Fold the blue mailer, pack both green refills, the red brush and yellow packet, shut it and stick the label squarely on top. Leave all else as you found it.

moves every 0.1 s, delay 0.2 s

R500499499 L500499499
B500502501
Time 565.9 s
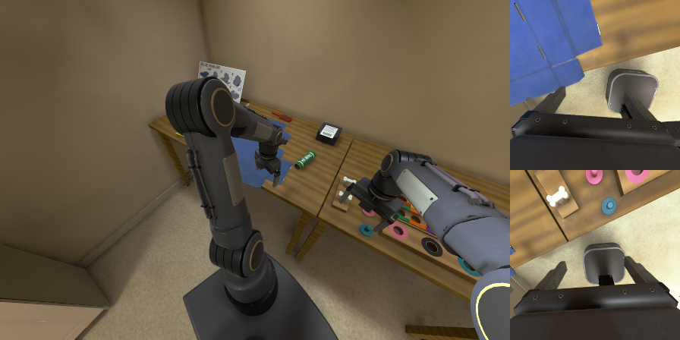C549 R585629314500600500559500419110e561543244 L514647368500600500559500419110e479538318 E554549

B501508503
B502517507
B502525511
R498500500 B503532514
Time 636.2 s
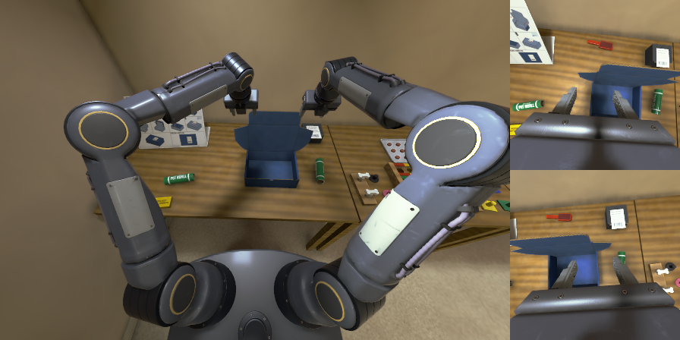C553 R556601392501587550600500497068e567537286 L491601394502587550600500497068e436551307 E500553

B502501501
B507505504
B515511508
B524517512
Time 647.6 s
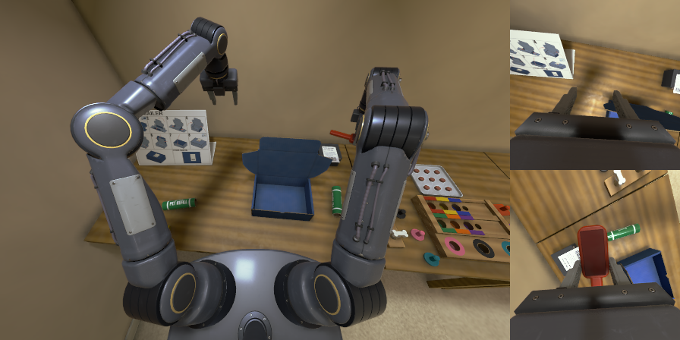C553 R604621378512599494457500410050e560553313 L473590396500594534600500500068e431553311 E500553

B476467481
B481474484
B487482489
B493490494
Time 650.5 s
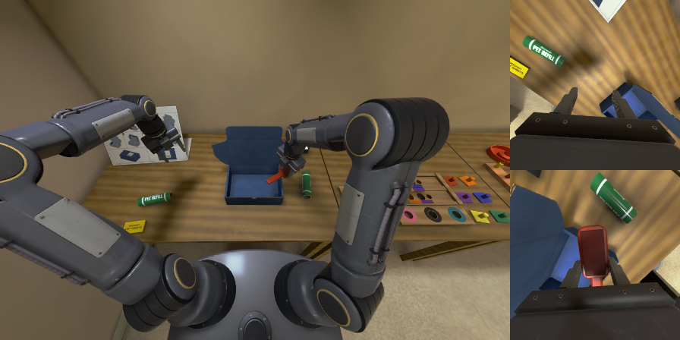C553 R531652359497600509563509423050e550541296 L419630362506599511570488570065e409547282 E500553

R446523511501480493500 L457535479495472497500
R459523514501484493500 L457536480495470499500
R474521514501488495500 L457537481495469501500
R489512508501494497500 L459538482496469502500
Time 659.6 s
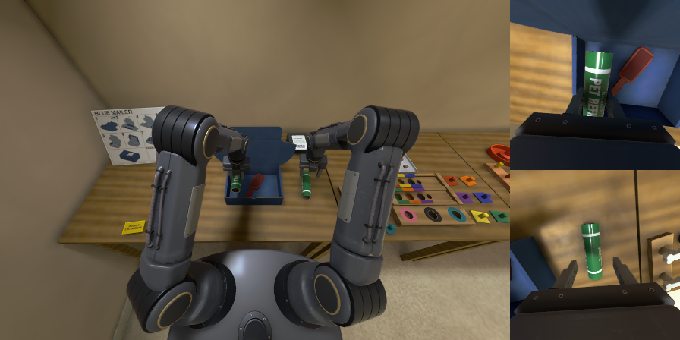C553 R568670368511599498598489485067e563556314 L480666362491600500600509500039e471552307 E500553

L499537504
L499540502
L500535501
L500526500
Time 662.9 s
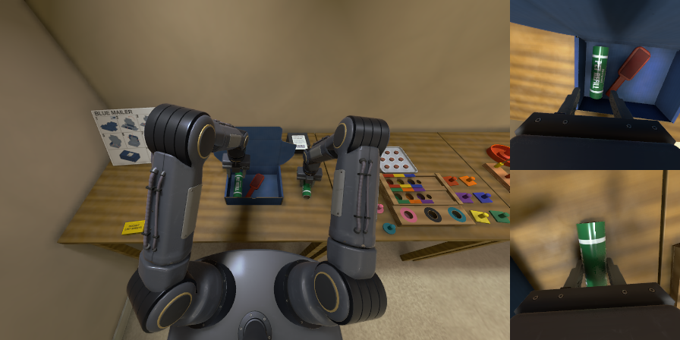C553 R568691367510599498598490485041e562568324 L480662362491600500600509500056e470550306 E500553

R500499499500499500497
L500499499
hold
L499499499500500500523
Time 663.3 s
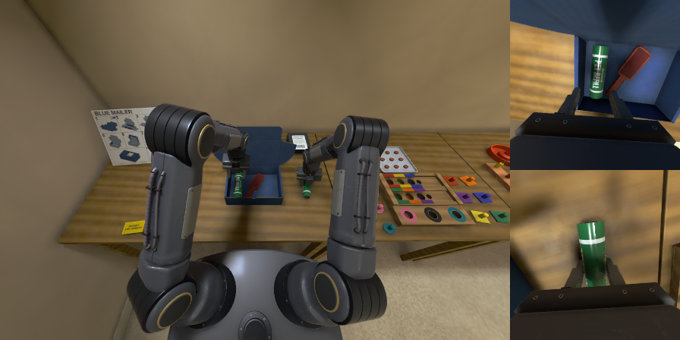C553 R568691367510599498598490485039e562568323 L480662361491600500600509500056e470550305 E500553

R499496499 L489498494500496499500
R499492499 L476497487499490497500
R497481499501500499500 L461497479499483495500
R494468498503499498500 L449498473499478494500
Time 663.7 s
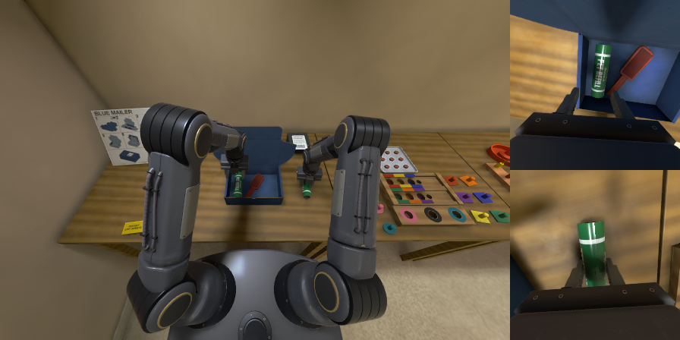C553 R568691367510599498598490485039e562568323 L477662360492600499600508504067e469550305 E500553

R478460493505498497500 L443498470498475494500
R458459488507496496500 L442499471498475494500
R444462487506495496500 L442500473498476495500
R440465488503494498500 L442501473498475497500
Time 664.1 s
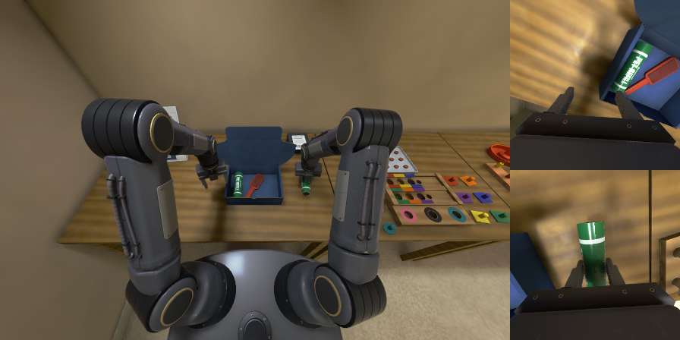C553 R562677365513599504598487487039e558558317 L456661349502600496593500536079e455544300 E500553

R438474492499495501500 L443501474498475498500
R435482496495495503500 L443501474498475498500
R445496499493496504500 L443502475498476499500
R459507502493497505500 L443503475498476500500
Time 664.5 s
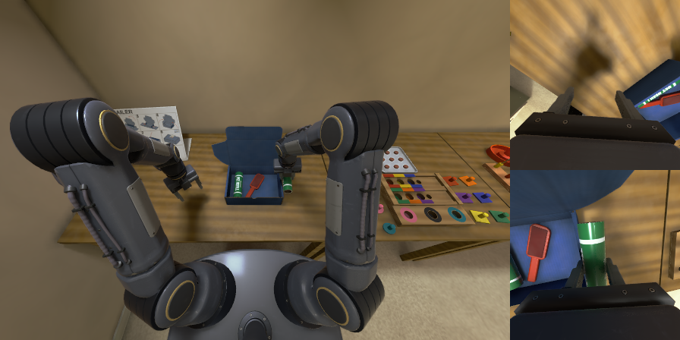C553 R535664361514599508599486495039e544548306 L431662338509599496573496569079e440541295 E500553

R478508502495498504500 L442503475499476501500
R492503501 L441503475499475502500e483506500
L441503474499475504500
L442504475499475504500
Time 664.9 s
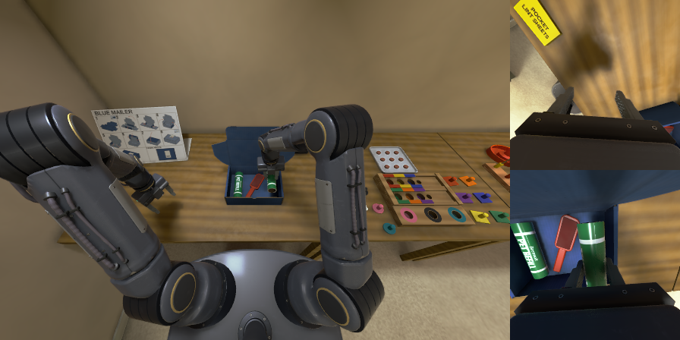C553 R520666362509600500600491500039e539553310 L405663327511599497543498590079e429542291 E500553

L442507476500475505500
L442510476500476506500
L453514481500480505500
L468517487500484505500
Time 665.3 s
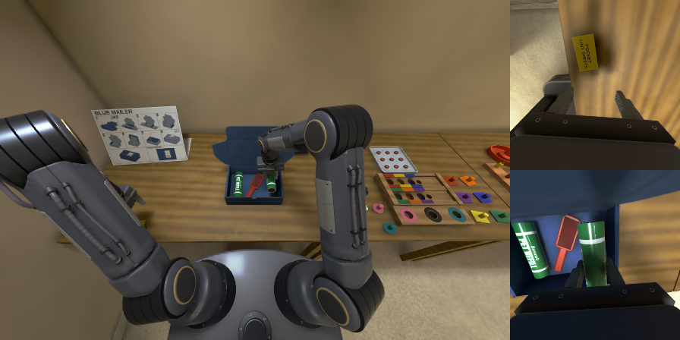C553 R520665362509600500600491500039e539553310 L380666316505600499506500600079e421546293 E500553

L485512493500491503500
L496504497
hold
L501499499500500501500
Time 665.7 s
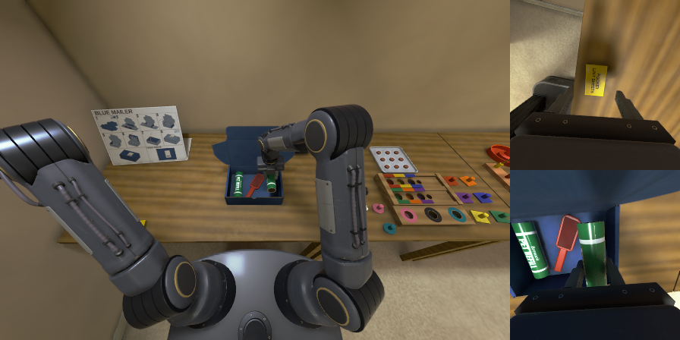C553 R520665362509600500600491500039e539553310 L367672312501600500486500599079e414552297 E500553

L501499499
hold
hold
hold
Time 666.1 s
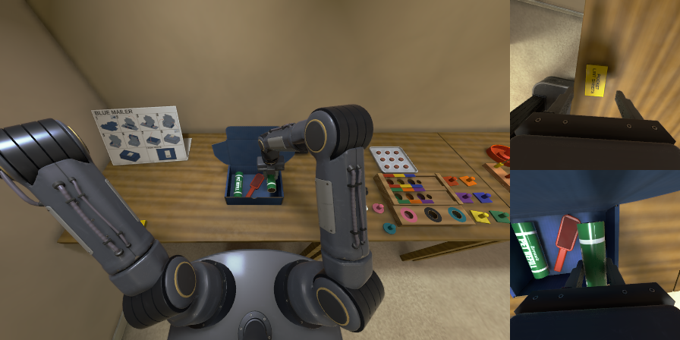C553 R520665362509600500600491500039e539553310 L367672312500600500486500599079e414552297 E500553

R502499499
L502498500
R502500499
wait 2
R501499499
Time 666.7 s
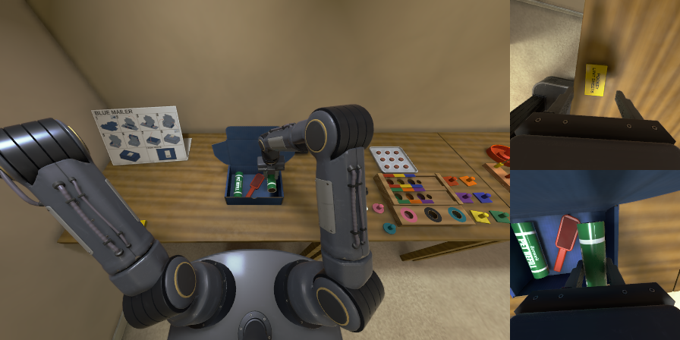C553 R521665362509600500600491500039e540553310 L368672312500600500486500599079e415552297 E500553

R501503500
R501515503
R501528505
R501538504
R501540502
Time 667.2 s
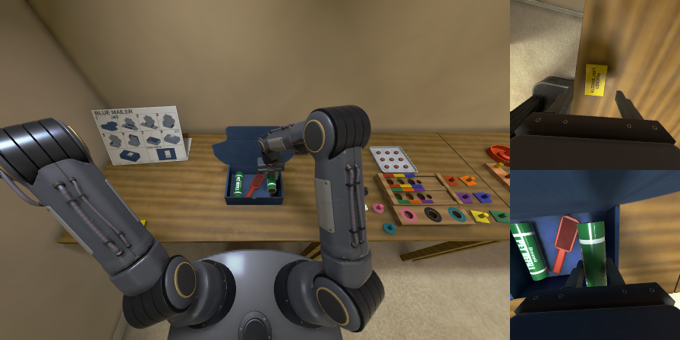C553 R521668363509600500600491500039e539554312 L368672312500600500486500599079e415552297 E500553

R501535501
R501528500
R501517500
R501509500
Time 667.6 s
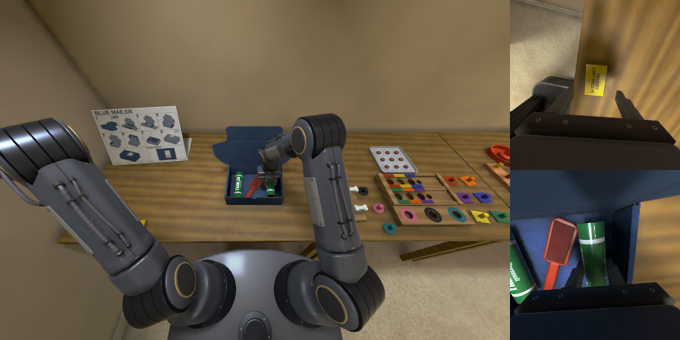C553 R521685364509600499600491500039e535565320 L368672312500600500486500599079e415552297 E500553

hold
hold
R501499500501500500517 L501518500500500500497
L501537500
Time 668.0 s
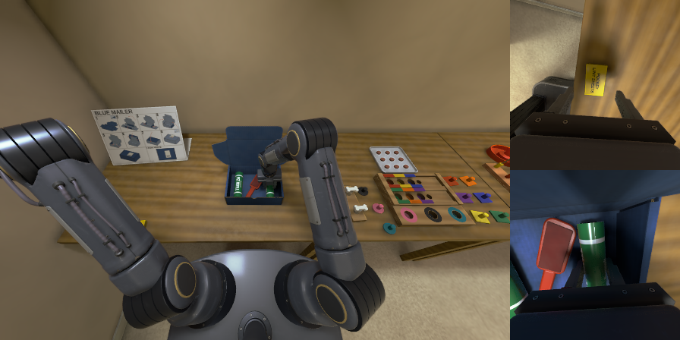C553 R521690364509600500600491500039e534568322 L368672312500600500486500599079e415552297 E500553

L501541500
R501497499500500500500 L501534500
R501486498 L501525499
R501471497 L501517499501500500497
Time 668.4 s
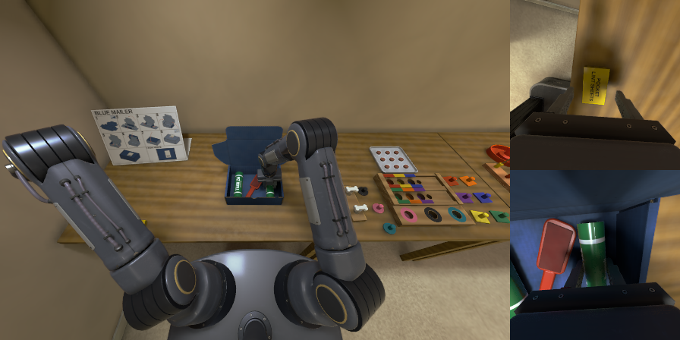C553 R521690364509600500600491500047e534568322 L368684312500600499486501599079e409560302 E500553

R501455495 L501508499
R501443493 L501502499500500500497
R500448493
R501460494 L501498499500500500497
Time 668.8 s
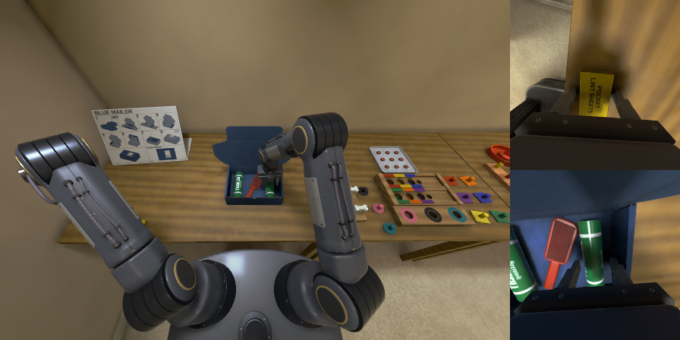C553 R521679363509600500600491500056e537560317 L368693312500600500486500599073e405565304 E500553

R501479496
L500499499500500501497
hold
L501499500500500500497
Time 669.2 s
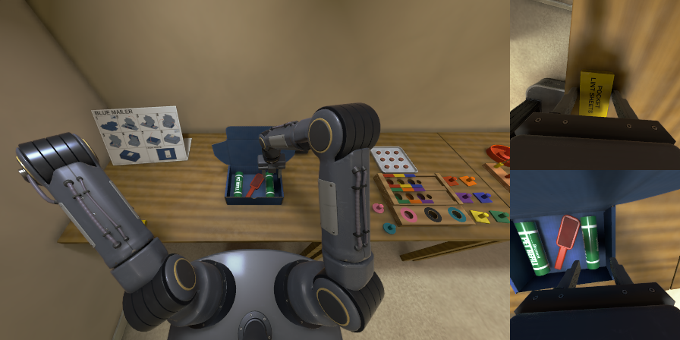C553 R521662362509600500600491500056e540551308 L368693312500600500486500599067e405565305 E500553

hold
L501499499501500500497
hold
L501499499500500500497
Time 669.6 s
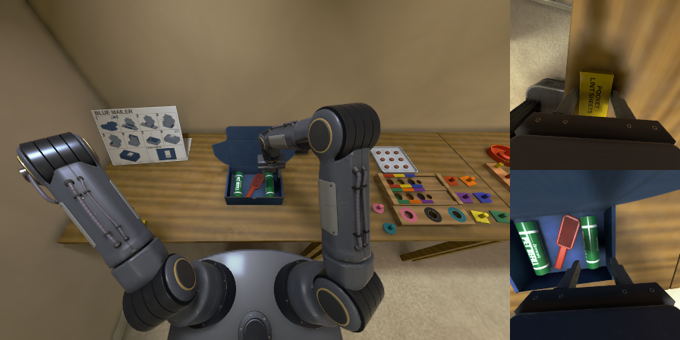C553 R521662362509600500600491500056e540551308 L368693312500600500486500599061e405565305 E500553

hold
L501499499500500500497
hold
R503498498500501501500 L501499499500500500497
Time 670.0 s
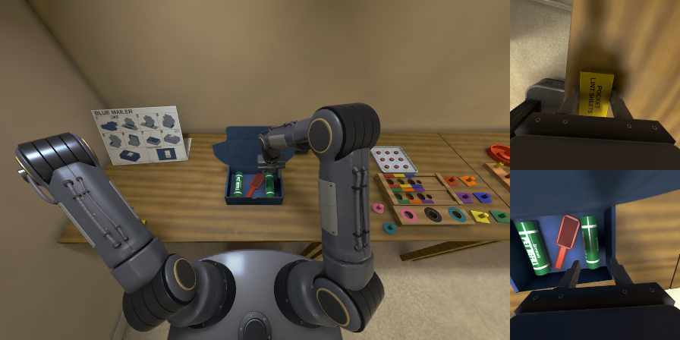C553 R521662362509600500600491500056e540551308 L368693312500600500486500599055e405565304 E500553

R511494493500508503500
R523489488500517506500 L501497500
R537485486499526509500 L501490500
R547483487498531511500 L502482500501501500500
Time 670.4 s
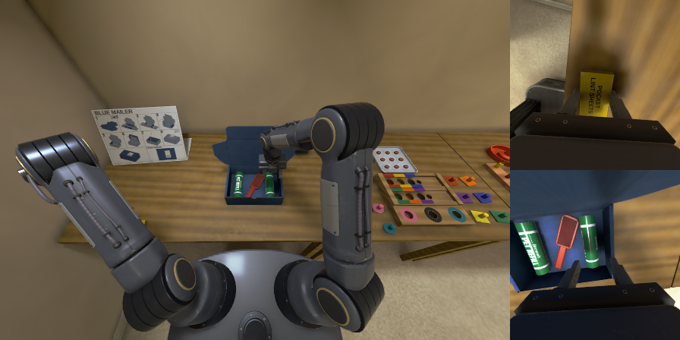C553 R523661360507600499600493495056e542549307 L368693312500600500486500599052e405565304 E500553

R553483493497532512500 L512473503501505500500
R553484501496531511500 L525469508502511499500
R550487514494528510500 L541474515503516498500
R545489526494526510500 L552483519503520498500
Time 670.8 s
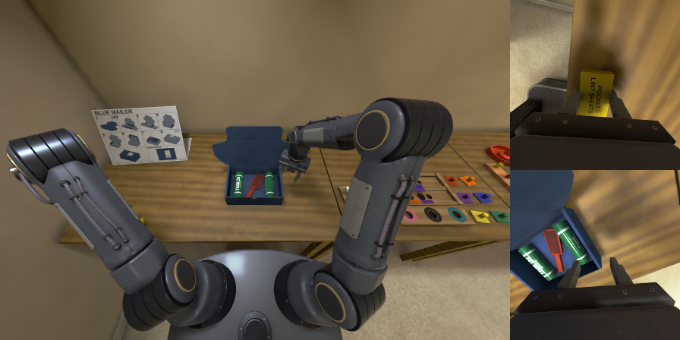C553 R541654356490600498588507453056e559543300 L370686313500600501490499599052e409560302 E500553

R534494539494524508500 L557488521503521498500
R521497550493523507500 L559489522503521498500
R504500554493520506500 L559490522502521498500
R492502553493517504500 L559491522502521499500
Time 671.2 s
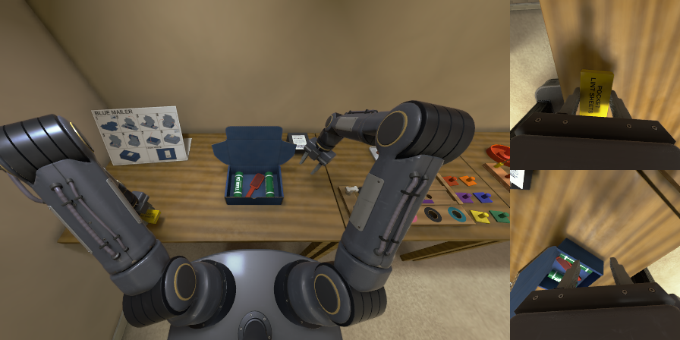C553 R560649367475597496560512421056e569549305 L390677321504600505517495598052e418549297 E500553

R486502542494513502500 L558490521502521500500
R485502530496509501500 L559489522502521500500e533493504
R491500515 L558488521501520500500
L557488520501520500500
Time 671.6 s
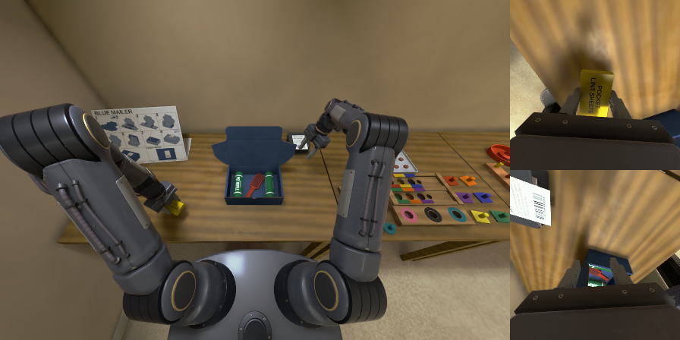C553 R559650389467594492537505407056e566565321 L416673331507600506547491588052e430545296 E500553

L558487521501521500500
L556487521500520501500
L556486521500519502500
L557486521500520502500
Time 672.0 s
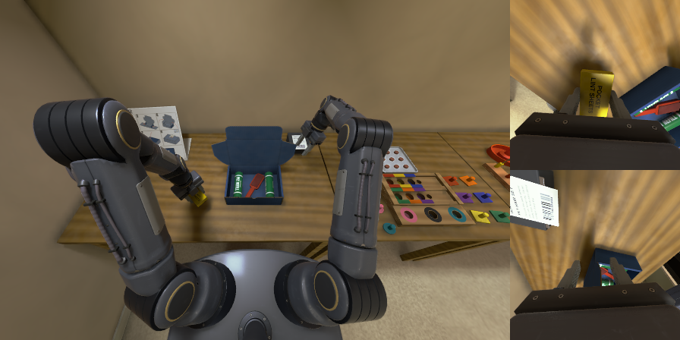C553 R556650393467594492534504406056e565569324 L441668340508600505572491569052e444542298 E500553

L557486520500520501500
L556486521500519501500
L556487522500519502500
L556489522500519503500
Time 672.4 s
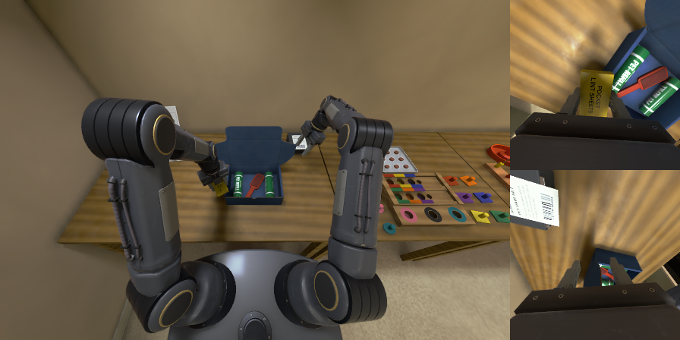C553 R556650393467594492534505406056e565569324 L465662350506600503589494545052e458543298 E500553

L556493524500519503500
L552499525500518502500
L537508523500515502500
L522515518500511501500
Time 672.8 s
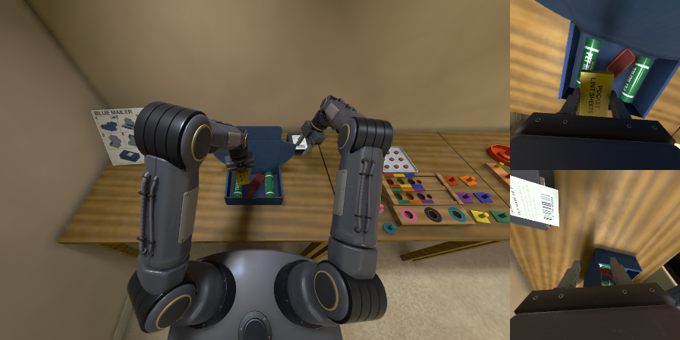C553 R556650393467594492534505406056e565569324 L490658360502600501598498517052e471548302 E500553

L509511509500506500500
hold
L499499499
hold
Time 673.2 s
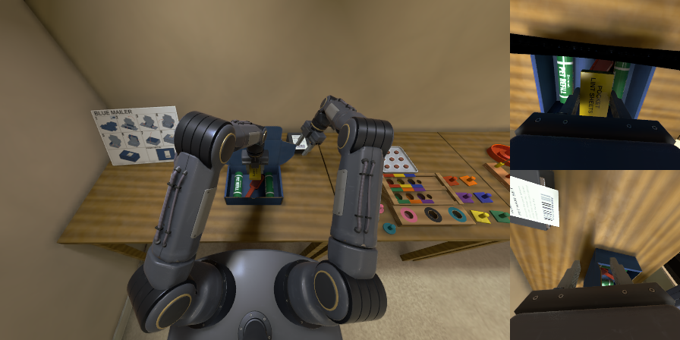C553 R556651393467594492534505406056e565569323 L502663368500600500600500500052e478557309 E500553

hold
hold
L498499499
R498499499
L498500500
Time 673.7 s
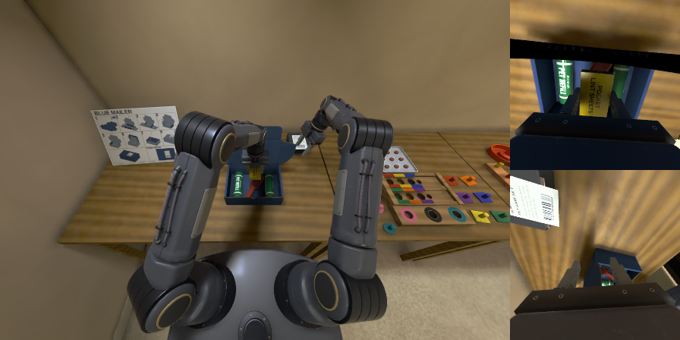C553 R556650393467594492534505406056e565569323 L502663368500600500600500500052e478557309 E500553

hold
L499499499
hold
L499505501
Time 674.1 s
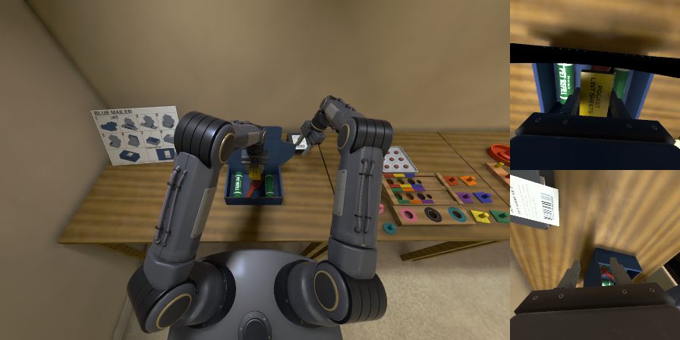C553 R556650393467594492534505406056e565569323 L501663368500600500600500500052e478557309 E500553

L499517504
L499531506e510521515
L500541505
L500541503
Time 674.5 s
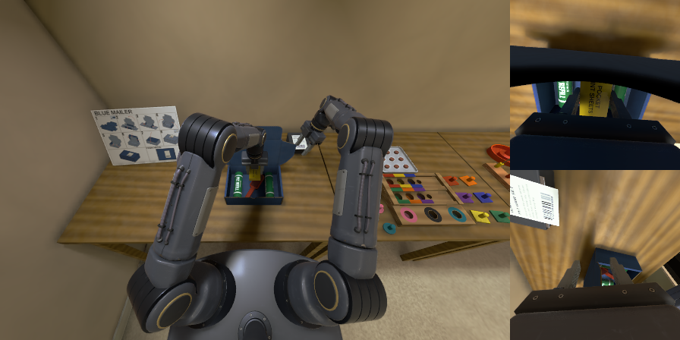C553 R556650393467594492534505406056e565569324 L501668370500600500600500500052e479559311 E500553

L499535501
L499524500
L499515500
L500507500
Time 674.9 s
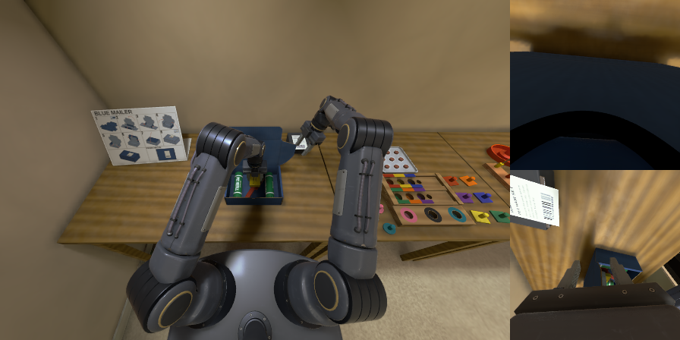C553 R556651393467594492534505406056e565569323 L501685371500600500600500500052e482569317 E500553

L500502499
L499500499
hold
hold
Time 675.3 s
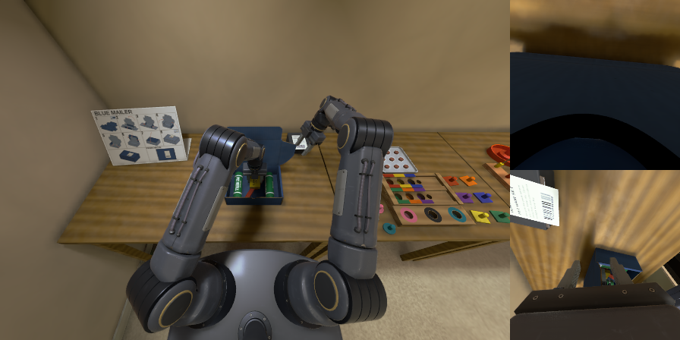C553 R556651393467594492534505406056e565569323 L501688371500600500600500500052e483572319 E500553

R490485507499511506500 L500499499500500500517
R481471515497521511500 L500498499
R477467516494523513500
R477472513493520513500 L499496499
R486484507496512508500 L499487499
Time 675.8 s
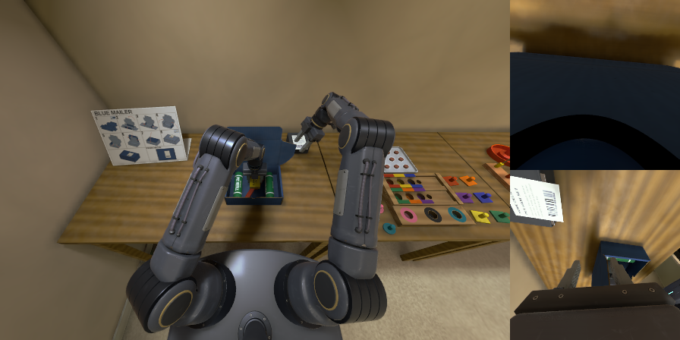C553 R552645396458591496519505402056e565569323 L501688371500600500600500500052e483572319 E500553

R495494502 L499474498
R498498499 L499457495
L498445491501498499500
L491444485506489493500
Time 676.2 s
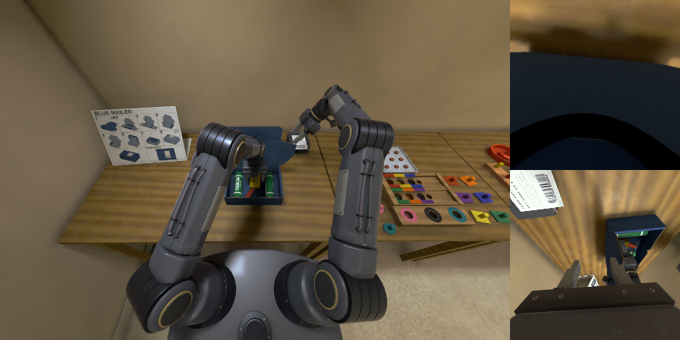C553 R546637400447585500500499400056e566570324 L501682371500600500600500500069e482569317 E500553

L480448480510480486500
L468457478508476482500
L459462479504476480500
L454465486498477479500
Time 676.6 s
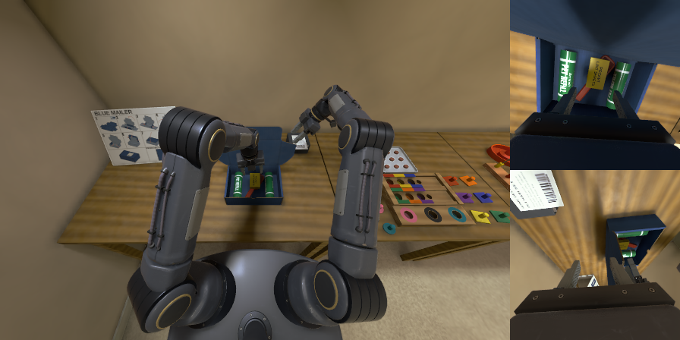C553 R546637400447585500500499400056e566570324 L497659365510599509598489515069e472549303 E500553

L454465494494478479500
L454464504489477479500
L457464512485478479500
L459464523481478479500
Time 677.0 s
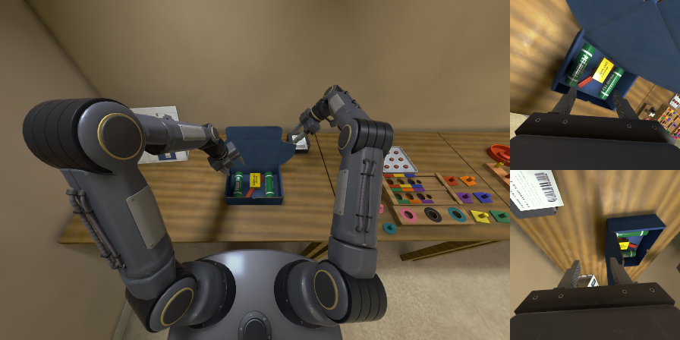C553 R546637400447585500500499400056e566570324 L478643360535592517579461548069e445538291 E500553

L463467531478478480500
L471475539475477482500
L480485544472476484500
L499505539469476485500
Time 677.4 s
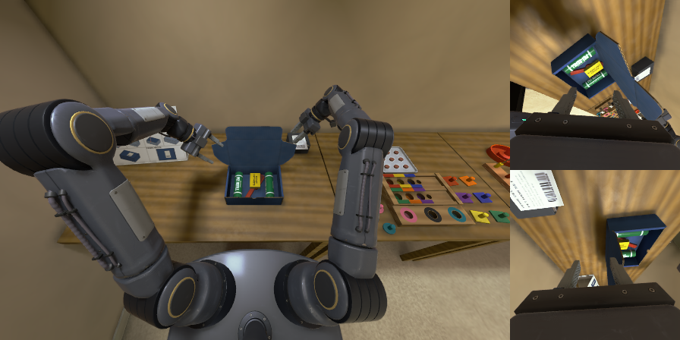C553 R546637400447585500500499400056e566570324 L461628369558581510544460580069e434542295 E500553

L516523530470477487500
L526528516482486493500e511528529
L528526504493495498500e514514515
L528524499e513507508
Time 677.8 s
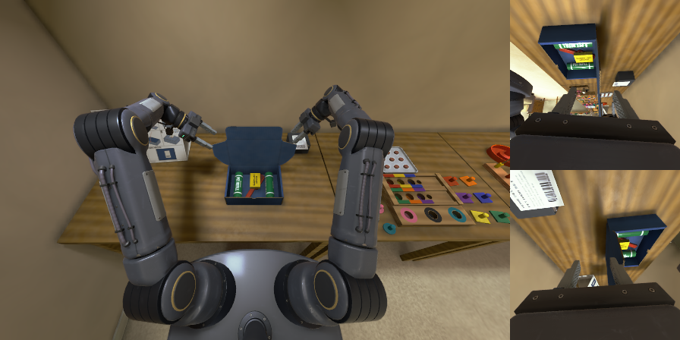C553 R546637400447585500500499400056e566570324 L459628385573569500505495600069e434558314 E500553

L527523499501500500500e511507508
L522519499e509507507
L515514498
L508507499
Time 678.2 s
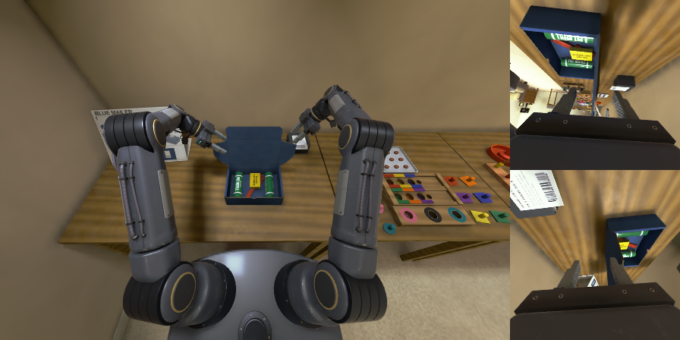C553 R546637400447585500500500400056e566570324 L470640387574567499500501600069e439563319 E500553

L503502499
hold
hold
hold
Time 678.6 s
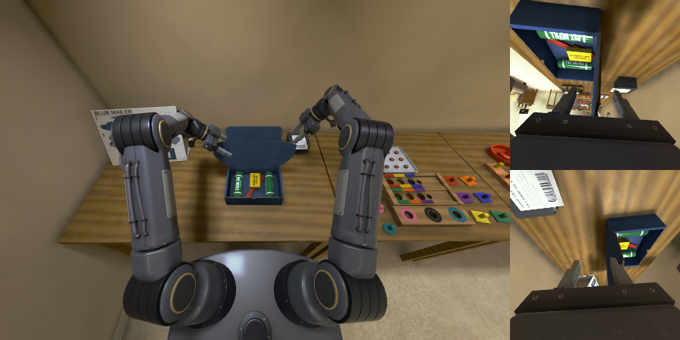C553 R546637400447585500500499400056e566570324 L475643387574567500500500600069e441563320 E500553

hold
L501499498
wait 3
R499501496501500500500 L500499497502500500460
R497503494 L500499495504500500460
R496504492502500500500 L500499496504500500460
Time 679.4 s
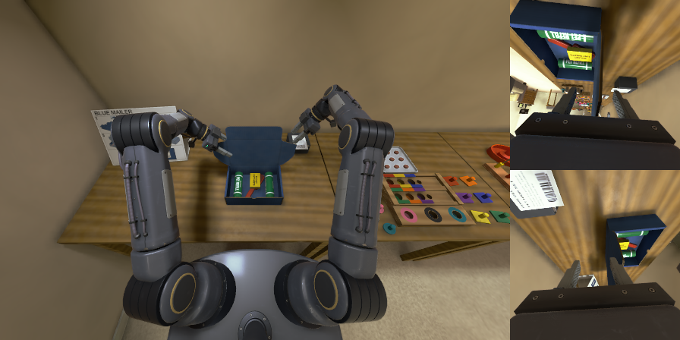C553 R546637400447585500500499400056e566570324 L475643386574567500500500600069e441563320 E500553

R497504492 L500499498502500500460
R497504492502500500500 L500500499500500500460
R497504492 L500500499500500500462
R497503491501500501500
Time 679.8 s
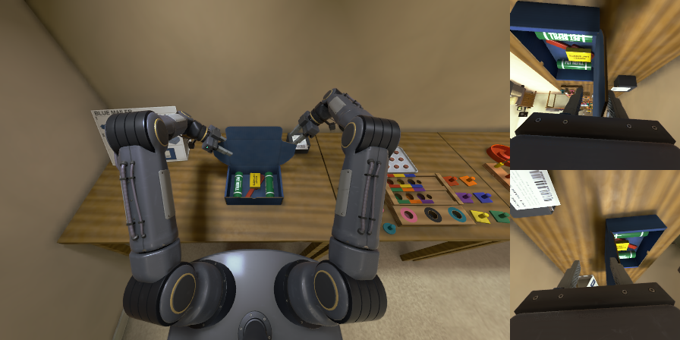C553 R545639398447585501500502400056e566567322 L475643385574567503500496600037e440561318 E500553

R496503489501500503500
R495501485501500507500
R494500481501499510500
R489500479500499512500
